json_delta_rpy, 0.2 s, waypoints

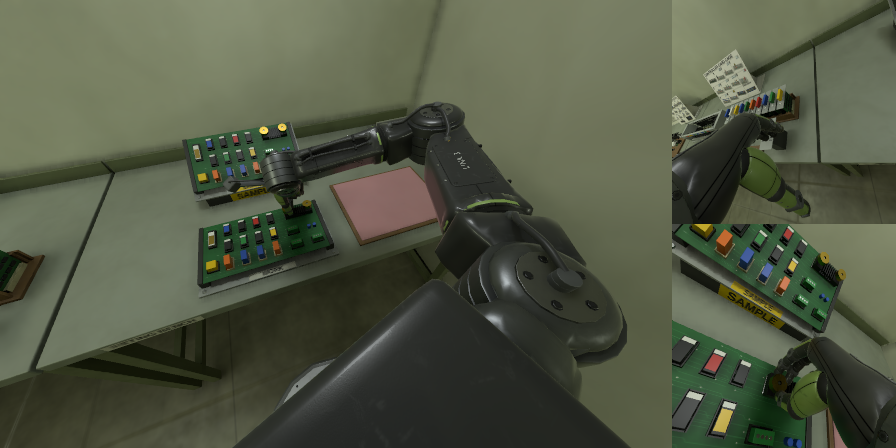R 522 -198 52, -1 1 -100, 89 -45 -2, 14, tips 9 32 123, 25 63 126, 5 59 124, -10 43 56, -22 42 51. L 437 379 263, -1 0 -100, -98 -20 1, 96, tips 15 12 123, 21 -106 124, 4 -106 125, -13 -107 122, -28 -104 102. Base. Head -36 51. Camera 83 -46 521, 51 -38 -77, -59 -80 0

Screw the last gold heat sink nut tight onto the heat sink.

{"right": {"position": {"x": 0.5, "y": 0.9, "z": 0.0}, "rotation": {"roll": -0.3, "pitch": -0.2, "yaw": -5.9}, "grip": 0.00, "thumb": {"thumb_x": 17.0, "thumb_y": 28.0, "thumb_z": -12.0}, "index": {"index_x": -4.6, "index_y": -20.1, "index_z": -8.0}, "middle": {"middle_x": 0.0, "middle_y": -8.5, "middle_z": -3.7}, "ring": {"ring_x": -0.2, "ring_y": -0.6, "ring_z": 0.4}, "little": {"little_x": 0.5, "little_y": -0.4, "little_z": 0.4}}, "left": {"position": {"x": 0.6, "y": 0.9, "z": -0.7}, "rotation": {"roll": -0.1, "pitch": 0.1, "yaw": 0.0}}}
